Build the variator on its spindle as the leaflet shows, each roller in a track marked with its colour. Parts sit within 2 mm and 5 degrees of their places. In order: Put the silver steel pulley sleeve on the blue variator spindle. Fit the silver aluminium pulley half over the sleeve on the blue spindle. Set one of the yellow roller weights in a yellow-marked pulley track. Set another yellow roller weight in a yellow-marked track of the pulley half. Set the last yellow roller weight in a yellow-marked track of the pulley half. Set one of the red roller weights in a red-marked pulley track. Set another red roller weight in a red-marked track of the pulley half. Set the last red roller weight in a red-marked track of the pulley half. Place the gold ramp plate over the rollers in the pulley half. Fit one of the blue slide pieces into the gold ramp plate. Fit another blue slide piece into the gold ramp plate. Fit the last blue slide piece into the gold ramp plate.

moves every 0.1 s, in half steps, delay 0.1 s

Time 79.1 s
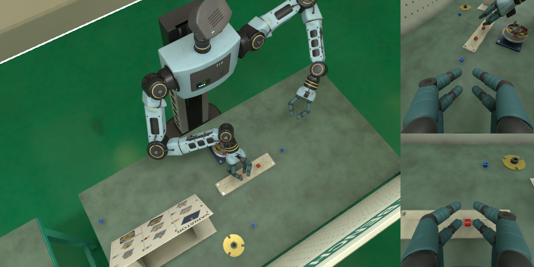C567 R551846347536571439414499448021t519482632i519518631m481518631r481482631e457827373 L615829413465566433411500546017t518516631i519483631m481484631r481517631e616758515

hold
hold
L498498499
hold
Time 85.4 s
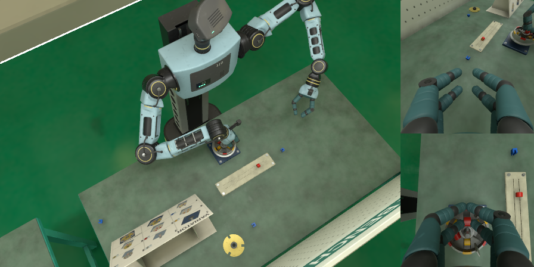C567 R540838388536591522553500415000t519493628i519505627m481513630r481488630e449814362 L618829414469565430409500541017t518516631i519483631m481484631r481517631e614758517

R496530505t500499500i500499500m500491496r500509496
R497528503t500494502i500508503m500499500r500501500
R497518501t500494502i500508503
Rm500499500
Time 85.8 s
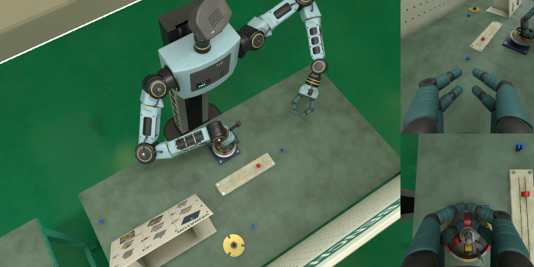C567 R540843389536591523553501415001t519490629i519507628m481514630r481487630e448815363 L618829414469565430409500541017t518516631i519483631m481484631r481517631e614758517

Rt500502499i500497498m500492496r500509496
Rt500509496i500487494m500484492r500517492
Rt500512495i500483492m500481491r500519490
Ri500487494r500519491
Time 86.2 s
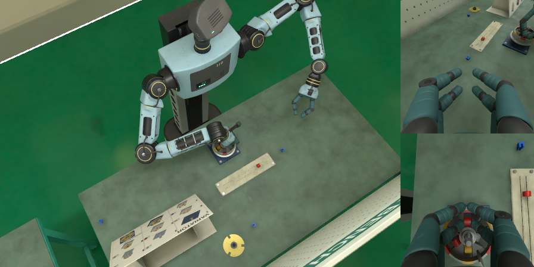C567 R540844389536591523553501415000t519492628i519505626m481513629r481488630e448816364 L618829414469565430409500541017t518516631i519483631m481484631r481517631e614758517

Rt500503499i500495498m500486494r500515494
Rt500496502i500505502m500495499r500505499
Rt500493503i500509503m500499500r500501500
Rt500494502m500499500
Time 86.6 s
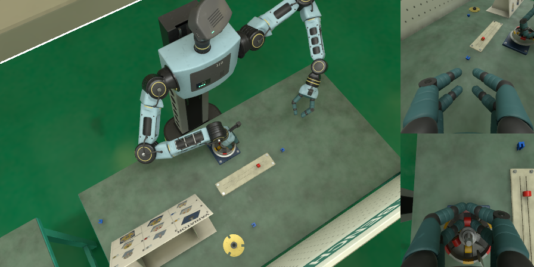C567 R540844389536591523553501415000t519491628i519506627m481513630r481487630e448816364 L618829414469565430409500541017t518516631i519483631m481484631r481517631e614758517

Rt500498500i500503501m500496498r500504498
Rt500500499i500501501m500497499r500503499
Rt500499501i500502501m500499500r500500499
Rt500496502i500505502m500502501r500497501
Ri500505502m500503501r500497501
